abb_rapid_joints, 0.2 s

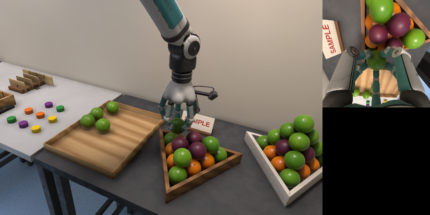R joints 1 57 84 0 39 -157, 667 -4 980, 0 0 -100, -91 41 0, 46, tips 0 -30 146, 29 -9 147, 19 25 146, -19 25 146, -29 -9 146. Torso joints 892. Base. Camera 194 -467 1404, 57 66 -49, 77 -64 4
MoveAbsJ [0.5,56.7,83.7,0.1,39.2,-156.6], vmax, fine, tool0;
g_MoveTo 45.7;
Set_thumb [0.0,-29.9,146.4];
Set_index [28.6,-9.4,146.6];
Set_middle [18.6,25.2,146.2];
Set_ring [-18.6,25.2,145.9];
Set_little [-28.9,-8.9,146.4];
Set_torso [891.6];
Set_base [0.0,0.0,0.0];

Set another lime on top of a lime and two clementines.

MoveAbsJ [0.4,58.1,83.1,0.1,38.4,-156.5], vmax, fine, tool0;
g_MoveTo 30.9;
Set_thumb [0.0,-18.8,142.0];
Set_index [13.5,-6.0,140.5];
Set_middle [10.0,13.1,140.1];
Set_ring [-10.2,14.2,140.2];
Set_little [-14.5,-4.5,140.0];
Set_base [-0.2,0.1,0.0];
